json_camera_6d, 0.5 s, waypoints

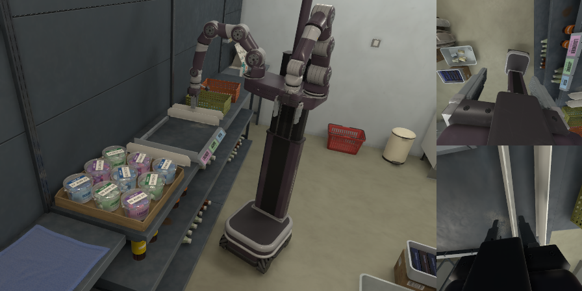R -155 -260 2070, -8 88 48, 25 -45 86, 40. L 305 -128 1441, -8 87 49, -79 -35 50, 94. Base. Camera 905, 9 -87 -49
{"right": {"position": [-0.155, -0.260, 2.070], "rotation": [-0.966, -0.183, 0.182, 0.247, -0.447, 0.860], "gripper": 0.040}, "left": {"position": [0.305, -0.128, 1.441], "rotation": [-0.603, 0.344, -0.719, -0.793, -0.354, 0.495], "gripper": 0.094}, "base": [0.000, 0.000, 0.000]}

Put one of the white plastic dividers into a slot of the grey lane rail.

{"right": {"position": [-0.163, -0.261, 2.081], "rotation": [-0.958, -0.204, 0.200, 0.273, -0.444, 0.853], "gripper": 0.040}, "left": {"position": [0.305, -0.128, 1.440], "rotation": [-0.603, 0.344, -0.720, -0.793, -0.355, 0.495], "gripper": 0.094}, "base": [0.000, 0.000, 0.000]}
